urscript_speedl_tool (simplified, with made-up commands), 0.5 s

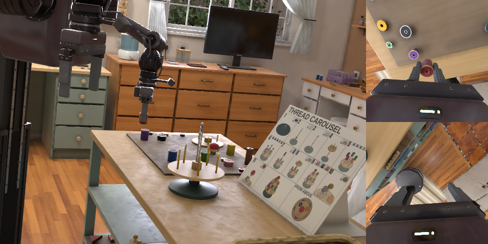R -193 203 1107, -1 100 0, -33 0 -94, 110. L -92 436 1940, 0 100 0, 2 0 -100, 31. Base. Camera 542, 3 22 98, 99 -13 0

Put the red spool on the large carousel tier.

right: speedl(in_tool([0.001, 0.000, 0.000, 0.00, 0.00, 0.00]), a=5)
right: rq_move(0)
left: speedl(in_tool([0.078, 0.277, -0.040, 0.00, 0.00, 0.10]), a=5)
left: rq_move(254)
set_base([0.000, 0.000, 0.000])
